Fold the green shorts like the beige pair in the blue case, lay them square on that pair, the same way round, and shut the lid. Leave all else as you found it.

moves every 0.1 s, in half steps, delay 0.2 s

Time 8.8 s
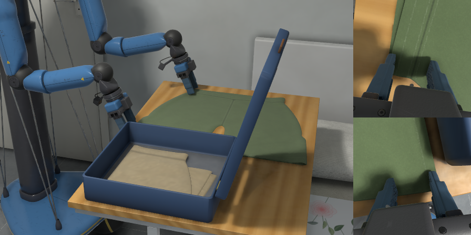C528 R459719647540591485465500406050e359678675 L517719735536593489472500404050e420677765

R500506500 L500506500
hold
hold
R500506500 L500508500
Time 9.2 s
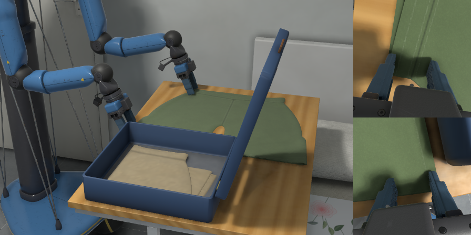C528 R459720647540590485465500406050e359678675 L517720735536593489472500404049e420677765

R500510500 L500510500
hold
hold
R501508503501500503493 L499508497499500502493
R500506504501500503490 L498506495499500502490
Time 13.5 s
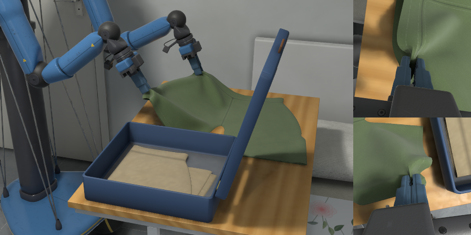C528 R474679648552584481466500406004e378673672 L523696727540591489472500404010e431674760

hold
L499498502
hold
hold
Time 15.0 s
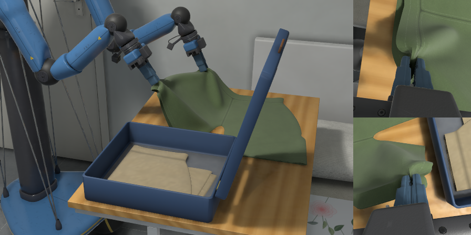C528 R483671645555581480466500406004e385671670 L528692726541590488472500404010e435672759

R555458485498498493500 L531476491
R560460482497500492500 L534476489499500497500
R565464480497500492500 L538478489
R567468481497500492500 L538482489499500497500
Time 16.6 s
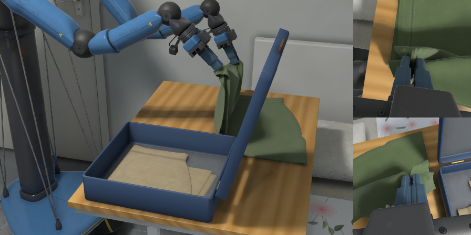C528 R534653630568570477468500405004e421641661 L557682717545588487471500404010e460657750

hold
hold
hold
hold
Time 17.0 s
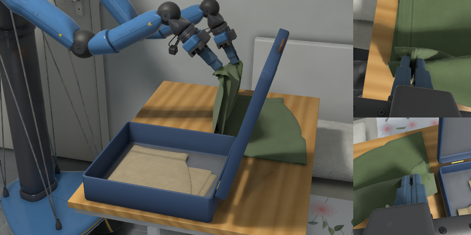C528 R533652630568569477468500405004e421642661 L557681717545588486471500404010e460657750

hold
hold
hold
hold
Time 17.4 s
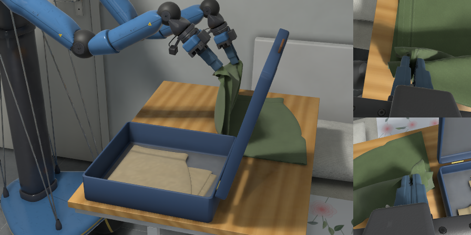C528 R533652630568569477468500405004e421642661 L557681717545588486471500404010e460657750

hold
hold
hold
hold
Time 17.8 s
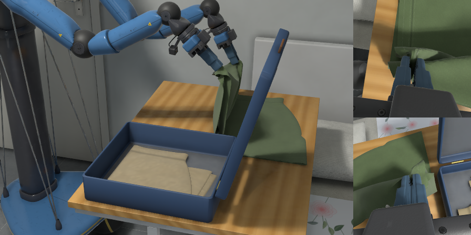C528 R533652630568570477468500405004e421642661 L557681717545588486471500404010e460657750

hold
R496498499 L498498499
R493498497 L495498496 B502500502
R487500495500502500500 L491500495 B504500504
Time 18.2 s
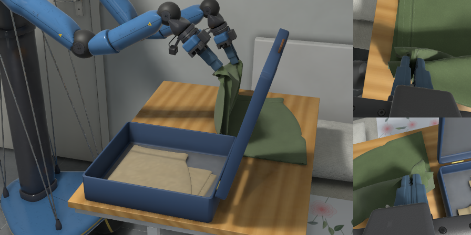C528 R533652630568569477468500405004e421642661 L557681717545588486471500404010e460657750

R485500494 L490500492500502500500 B506499505
R481500493500502500500 L488500491 B507499506
R476498489500504500500 L485500488500504500500 B508499508
R470500489500504500500 L482500487500504500500 B509499509
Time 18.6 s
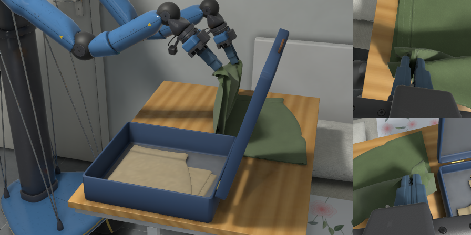C528 R533652630568570477468500405004e422643660 L557681717545588487472500404010e460658750

R468498490500504500500 L480500486500504500500 B510499510
R464498487500504500500 L478498485500504500500 B511500511
R463500486500506500500 L477498483500506500500 B513499512
R460500487500506500500 L475500482500506500500 B514499513
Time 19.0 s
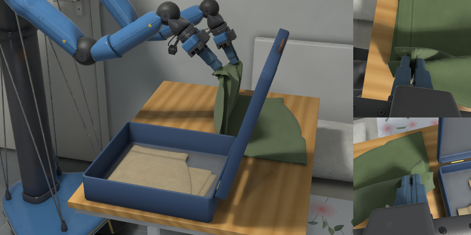C528 R533652630568570477468500405004e423648659 L557681717545588487472500404010e460659750

R459500484500506500500 L474500479500506500500 B514499514
R455502483500506500500 L472500479500506500500 B515499514
R453498484498506499500 L469500480500506500500 B516498515
R453498482500506500500 L470498478500506500500 B516499516
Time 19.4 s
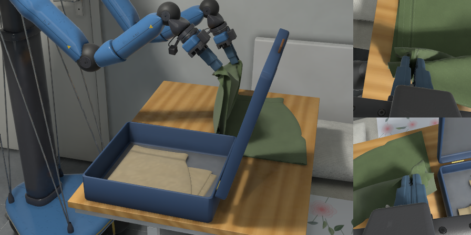C528 R533652630568569477468500405004e426653658 L557681717545588486471500404010e461662749

R451500482499506502500 L471498476500506500500 B516499516
R451500483499506502500 L472500479500506500500 B516499515
R453500484500506500500 L471500480500506500500 B516498515
R453500482500506500500 L470498478500506500500 B516499516
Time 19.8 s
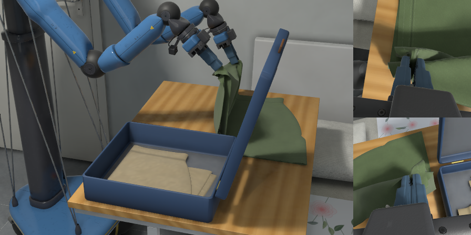C528 R533652631568570477468500405004e429658656 L557681717545588487472500404010e462664749

R453498482500506500500 L470498478500506500500 B516499516
R453498484500506500500 L472500479500506500500 B515499514
R456500486500506500500 L474500479499506502500 B514498514
R459500484500506500500 L473500481499506502500 B514499514
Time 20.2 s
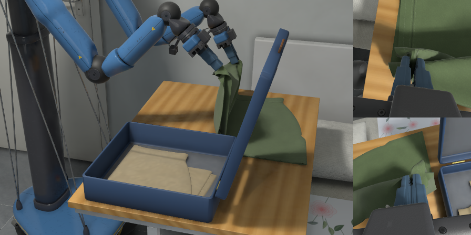C528 R533652631568569477469500405004e433662654 L557681718546588487472500404010e463666749

R461498485500506500500 L475498482500506500500 B513499513
R464498488 L479498483 B512499511
R468498490500504500500 L480498486500504500500 B511499510
R470500489500504500500 L479500488500504500500 B510499509
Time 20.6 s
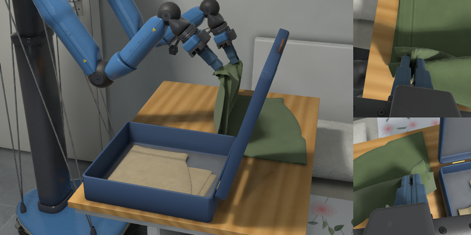C528 R534652631568569477468500405004e435666653 L557681718545588487472500404010e464668749

R474500490500504500500 L483500489500504500500 B509499508
R477498493 L486498491 B507499507
R482498495500502500500 L488498491500502500500 B506500506
R486498497 L491498495 B504500505
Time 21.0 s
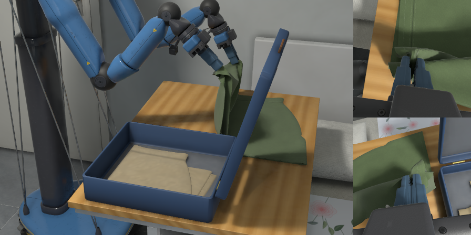C528 R534652631568569477468500405004e437668652 L557681718545588487472500404010e465669748

R491498496498502499500 L494498498500502500500 B503500503
hold
hold
hold
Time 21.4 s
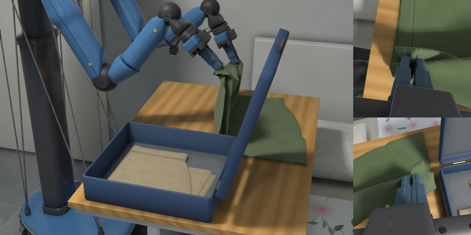C528 R534652631568569477468500405004e438669652 L557681718545588487472500404010e465669749

hold
hold
hold
hold
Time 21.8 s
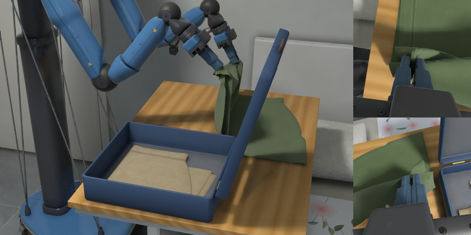C528 R534652631568569477468500405004e438669652 L557681718545588487472500404010e465669749

hold
hold
hold
hold
hold
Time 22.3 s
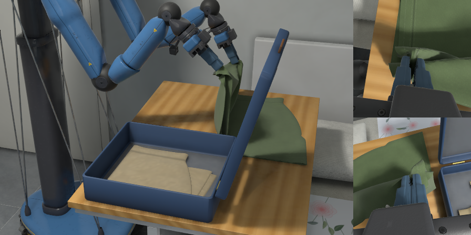C528 R534652631568569477468500405004e438669652 L557681718545588487472500404010e465669749

hold
hold
R510498497 L508498497
R524498492502502501500 L519500494
R539502487502504501500 L526502495500502500500
